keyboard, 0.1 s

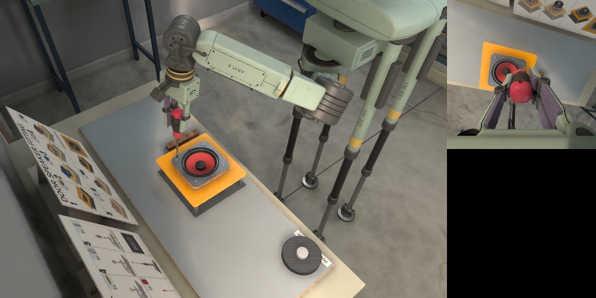R -116 674 682, -12 99 -4, -77 -7 63, 28. Base. Camera 921, 0 75 66, 100 0 0

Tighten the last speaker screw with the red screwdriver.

> i1 q13 x9
